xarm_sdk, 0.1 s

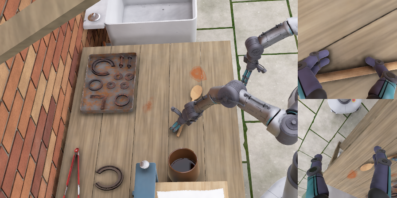R 326 8 192, 0 0 -100, 0 100 0, 83, tips 0 -50 96, 8 49 97, -8 49 97. L 485 299 7, 49 14 -86, 20 -98 -4, 57, tips 0 35 89, 8 -34 89, -8 -34 89. Camera -475 1110 1680, 53 -38 -76, -67 -73 -10
right.set_servo_cartesian([325.5, 7.6, 191.7, 180.0, 0.0, -180.0])
right.set_gripper_position(850)
right.move_thumb(0.0, -49.8, 96.1)
right.move_index(7.6, 49.0, 96.9)
right.move_middle(-7.6, 49.0, 96.9)
left.set_servo_cartesian([484.5, 298.6, 7.0, -177.3, -30.5, 10.3])
left.set_gripper_position(587)
left.move_thumb(0.0, 34.9, 88.9)
left.move_index(7.6, -33.7, 89.3)
left.move_middle(-7.6, -33.9, 89.2)

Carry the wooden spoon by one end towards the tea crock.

right.set_servo_cartesian([325.4, 8.0, 191.8, 180.0, 0.1, -180.0])
left.set_servo_cartesian([460.4, 294.3, 5.6, -177.3, -30.3, 10.1])
left.move_thumb(0.0, 34.7, 89.0)
left.move_index(7.6, -33.6, 89.1)
left.move_middle(-7.6, -33.6, 89.1)
